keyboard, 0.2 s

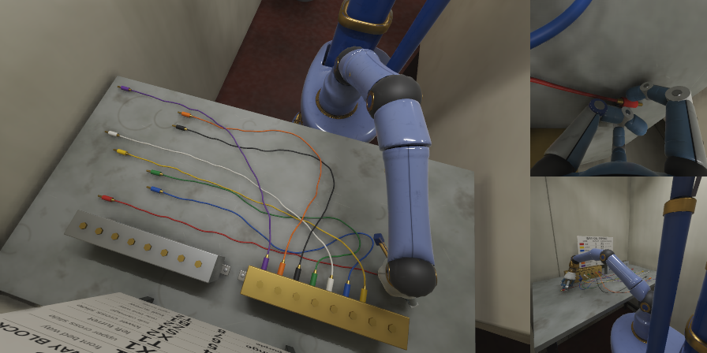R 355 679 -28, 37 92 -7, 91 -38 -15, 29, tips 0 28 100, 17 10 132, -17 10 132. Base. Camera 676, 2 94 35, 100 -2 0

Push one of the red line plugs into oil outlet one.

> r2
